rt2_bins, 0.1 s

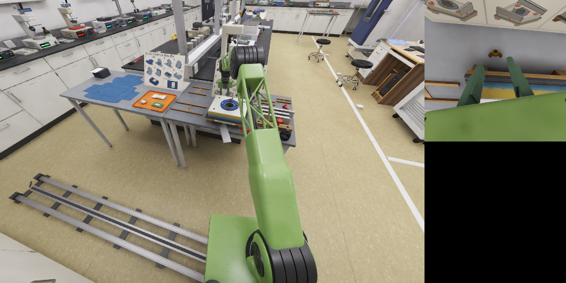R 1089 200 62, 0 0 -100, 12 -99 0, 45. Base. Head 5 49. Camera 18 202 704, 66 6 -75, 9 -100 0

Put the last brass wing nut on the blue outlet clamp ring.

0 128 128 126 128 128 127 145 128 128 128 128 128
